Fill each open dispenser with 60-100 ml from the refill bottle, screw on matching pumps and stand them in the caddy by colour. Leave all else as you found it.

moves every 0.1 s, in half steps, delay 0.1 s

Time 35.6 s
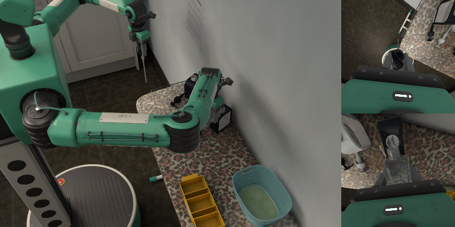C545 R518758496501600500563500422056e488679411 L445731578500600499560499420031e373679636

hold
hold
R498496497
R499498498503500498500
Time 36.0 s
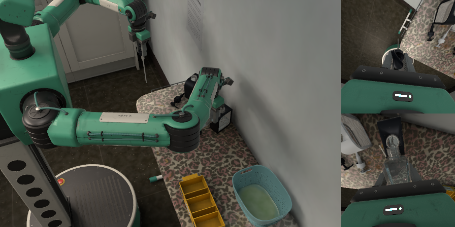C545 R518758496500600500563500422056e488679412 L445731578500600499560499420031e373679636

R499500498507500492500
R499500498507500490500
R500498500507500490500
hold
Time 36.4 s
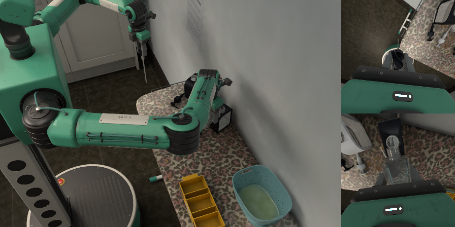C545 R518759496505600504563500422056e488679409 L445731578500600499560499420031e373679636

R497498500502500499500
Re501494504
hold
R499494498
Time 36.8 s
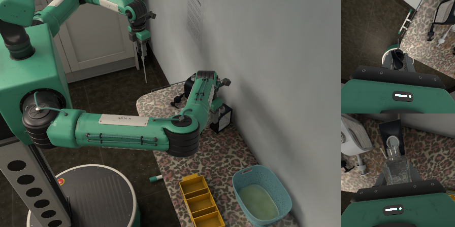C545 R519759496508600506563500422056e488678408 L445731578500600499560499420031e373680636

hold
hold
hold
hold
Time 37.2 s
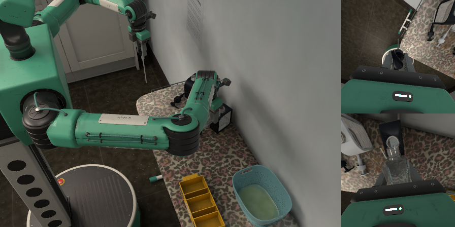C545 R519759496508600506563500422056e488678408 L445731578500600499560499420031e373680636

hold
hold
hold
hold
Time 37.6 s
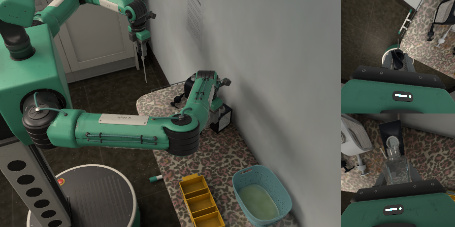C545 R519759496508600506563500422056e488678408 L445731578500600499560499420031e373680636

hold
hold
hold
hold
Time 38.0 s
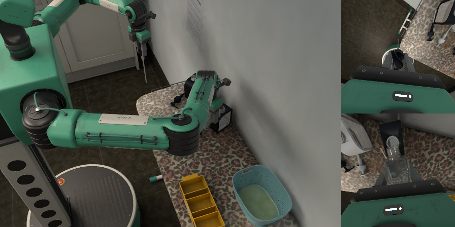C545 R519759496508600506563500422056e488678408 L445731578500600499560499420031e373680636

hold
hold
hold
hold
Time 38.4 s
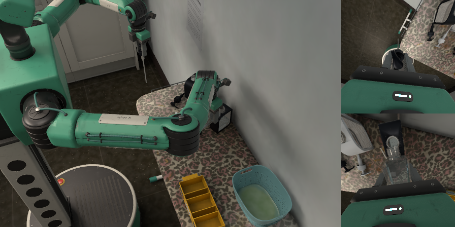C545 R519759496508600506563500422056e488678408 L445731578500600499560499420031e373680636

hold
R495494506
R490492517502498499500
R483486538505494496500
